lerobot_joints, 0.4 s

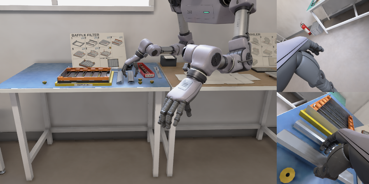R joints -28 5 123 -17 -64 37, 313 -338 807, 0 0 -100, 87 -50 0, 46, tips 15 16 124, 23 78 125, 5 77 125, -11 40 66, -27 37 59. L joints 22 22 84 23 -70 -2, 594 425 885, 0 0 -100, -100 0 0, 96, tips 15 12 123, 26 -105 124, 5 -106 125, -16 -106 122, -40 -102 103. Torso joints 480. Base. Camera 1071 927 1225, -51 -79 -34, -84 54 1
{"right_j1.pos": -28.3, "right_j2.pos": 4.9, "right_j3.pos": 122.9, "right_j4.pos": -17.1, "right_j5.pos": -63.7, "right_j6.pos": 37.0, "right_grip.pos": 48, "right_thumb_x.pos": 15.1, "right_thumb_y.pos": 16.5, "right_thumb_z.pos": 124.0, "right_index_x.pos": 23.3, "right_index_y.pos": 77.5, "right_index_z.pos": 125.1, "right_middle_x.pos": 5.0, "right_middle_y.pos": 77.2, "right_middle_z.pos": 124.9, "right_ring_x.pos": -11.3, "right_ring_y.pos": 40.2, "right_ring_z.pos": 66.0, "right_little_x.pos": -27.0, "right_little_y.pos": 37.3, "right_little_z.pos": 59.5, "left_j1.pos": 22.2, "left_j2.pos": 22.3, "left_j3.pos": 84.3, "left_j4.pos": 23.0, "left_j5.pos": -69.9, "left_j6.pos": -2.3, "left_grip.pos": 100, "left_thumb_x.pos": 15.0, "left_thumb_y.pos": 12.0, "left_thumb_z.pos": 123.1, "left_index_x.pos": 25.9, "left_index_y.pos": -105.4, "left_index_z.pos": 124.4, "left_middle_x.pos": 5.0, "left_middle_y.pos": -106.2, "left_middle_z.pos": 125.3, "left_ring_x.pos": -16.1, "left_ring_y.pos": -106.3, "left_ring_z.pos": 121.7, "left_little_x.pos": -39.7, "left_little_y.pos": -102.0, "left_little_z.pos": 103.2, "t1.pos": 479.6, "forward.pos": 0.0, "left.pos": 0.0, "turn_left.pos": 0.0}

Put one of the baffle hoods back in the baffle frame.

{"right_j1.pos": -28.4, "right_j2.pos": 4.7, "right_j3.pos": 121.6, "right_j4.pos": -17.4, "right_j5.pos": -62.4, "right_j6.pos": 37.4, "right_grip.pos": 46, "right_thumb_x.pos": 15.1, "right_thumb_y.pos": 18.5, "right_thumb_z.pos": 124.0, "right_index_x.pos": 23.3, "right_index_y.pos": 76.5, "right_index_z.pos": 125.1, "right_middle_x.pos": 5.0, "right_middle_y.pos": 76.2, "right_middle_z.pos": 124.9, "right_ring_x.pos": -11.3, "right_ring_y.pos": 40.2, "right_ring_z.pos": 65.3, "right_little_x.pos": -27.0, "right_little_y.pos": 37.3, "right_little_z.pos": 58.9, "left_j1.pos": 22.2, "left_j2.pos": 22.3, "left_j3.pos": 84.3, "left_j4.pos": 23.0, "left_j5.pos": -69.9, "left_j6.pos": -2.3, "left_grip.pos": 100, "left_thumb_x.pos": 15.0, "left_thumb_y.pos": 12.0, "left_thumb_z.pos": 123.1, "left_index_x.pos": 25.9, "left_index_y.pos": -105.4, "left_index_z.pos": 124.4, "left_middle_x.pos": 5.0, "left_middle_y.pos": -106.2, "left_middle_z.pos": 125.3, "left_ring_x.pos": -16.1, "left_ring_y.pos": -106.3, "left_ring_z.pos": 121.7, "left_little_x.pos": -39.7, "left_little_y.pos": -102.0, "left_little_z.pos": 103.2, "t1.pos": 479.6, "forward.pos": 0.0, "left.pos": -0.2, "turn_left.pos": 0.0}
